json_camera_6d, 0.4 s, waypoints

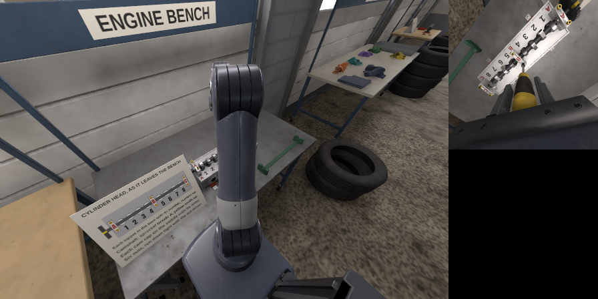R -12 -145 736, -1 67 74, -97 16 -16, 45. Base. Head -40 48. Camera 778, 0 -67 -74
{"arm": {"position": [-0.012, -0.145, 0.736], "rotation": [0.226, 0.722, -0.655, -0.974, 0.161, -0.158], "gripper": 0.045}, "base": [0.000, 0.000, 0.000], "head": [-0.704, 0.837]}

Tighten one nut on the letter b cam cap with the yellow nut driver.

{"arm": {"position": [-0.013, -0.144, 0.736], "rotation": [0.670, 0.547, -0.501, -0.742, 0.496, -0.450], "gripper": 0.045}, "base": [0.000, 0.000, 0.000], "head": [-0.701, 0.837]}
